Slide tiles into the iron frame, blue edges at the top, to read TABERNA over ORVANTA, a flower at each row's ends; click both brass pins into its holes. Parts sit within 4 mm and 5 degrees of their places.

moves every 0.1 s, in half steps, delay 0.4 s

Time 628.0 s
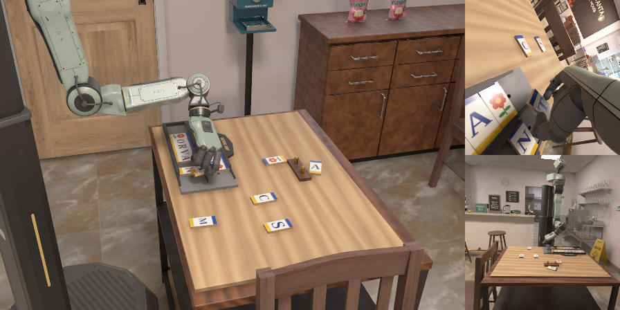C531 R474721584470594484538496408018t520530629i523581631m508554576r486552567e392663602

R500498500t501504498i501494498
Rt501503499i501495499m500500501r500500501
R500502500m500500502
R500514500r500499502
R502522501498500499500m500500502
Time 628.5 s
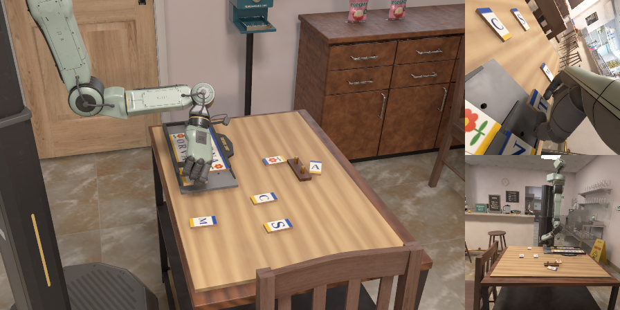C531 R470723578467594489522496402018t521530629i523581631m508554576r486552567e393663602

R501522506
R499516509
R496510512
R496506519
R493506534
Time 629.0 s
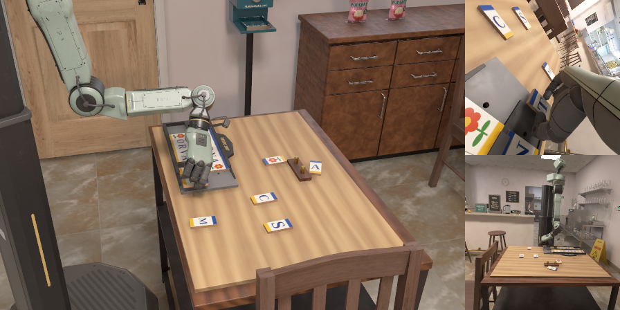C531 R470726579467594488522495402018t521530629i523582631m508554578r486551569e394663602

R489506546i501495498
R485506551t501504498i501494497m500500499
R486506554t501505498i501493497r500501499
R486506554m500500498
R487506552t502506498i501492497r500501498
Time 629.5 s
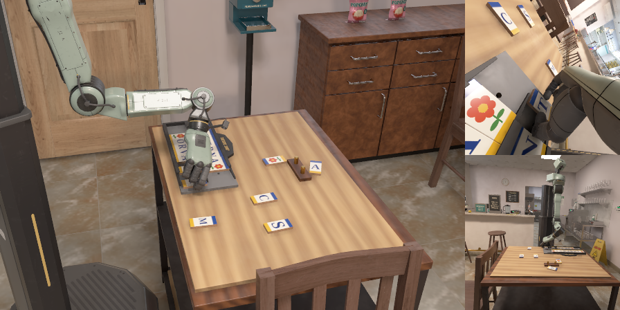C531 R469728585468594488522495402018t520530629i523582631m508554578r486551569e393663603

R491506533t502507498i501491497
hold
hold
R497504500m500500499
R500500500500500500500
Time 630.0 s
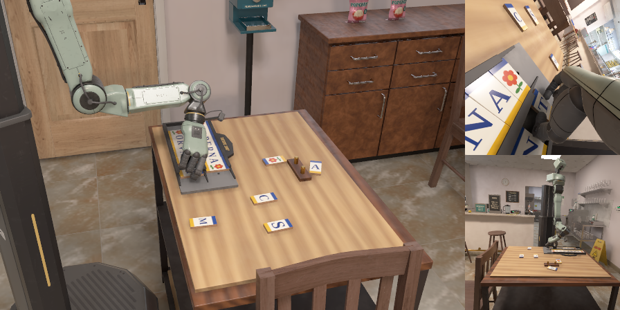C531 R466728599468594489522496403018t520531629i523582631m508554577r486552568e393663606

hold
hold
hold
R500500500
hold
hold
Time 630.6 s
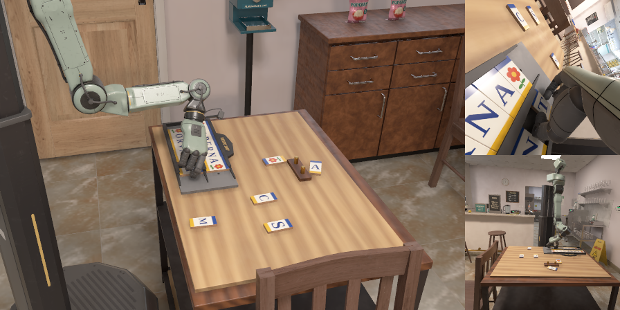C531 R466728599468594489522496402018t521531629i523582631m508554576r486552567e393663606

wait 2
R500502500t501503499i501496499
R497504500t500499500i500500501
R497504500499500502500i500501500
Rt500499500
Rt500499500i500501500
Rt500498500i499502500
Rt500494500i499506500m500500501r500499501
Rt499490503i498510502m500499507r500498506
Rt500489503i499507501r500497508
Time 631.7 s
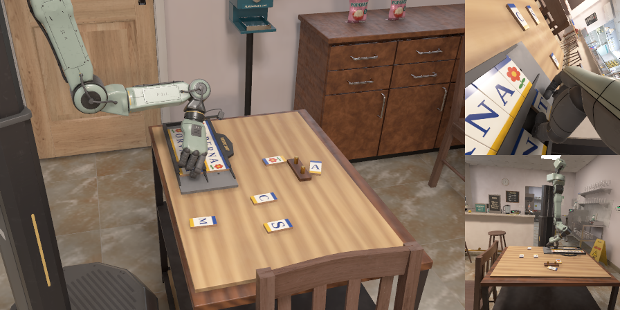C531 R466728599468594489522496402020t520529629i523583631m508554576r486552567e394662606

Rt501490504m500500507r500497508
Ri500501501m500500507r500499506
R497504500m500500506r500500504
R497498500t503494503i500499500m500500505
R499490502t503495503r500500502
